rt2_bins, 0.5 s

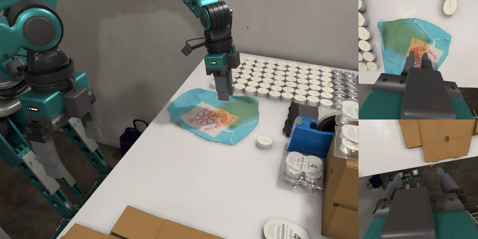R 433 -265 176, 9 -1 -100, 0 -100 1, 94. L 581 173 81, 22 -2 -98, -10 -99 0, 22. Camera 747 -584 527, -30 76 -57, 93 37 1

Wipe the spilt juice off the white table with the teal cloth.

0 128 128 128 128 128 128 0 105 54 120 127 114 128 195
